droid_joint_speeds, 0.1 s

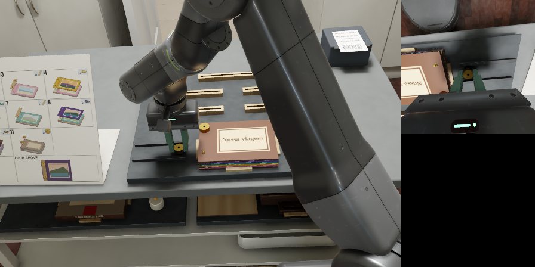R joints -45 44 86 0 49 47, 462 316 925, 0 0 -100, 4 100 0, 22. Torso joints 497. Base. Camera -198 222 1586, 72 4 -69, -2 -100 -8

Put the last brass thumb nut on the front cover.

[0.00, -0.15, -0.04, 0.00, 0.20, -0.13, 1.00, 0.000, 0.000, 0.000, 0.00]
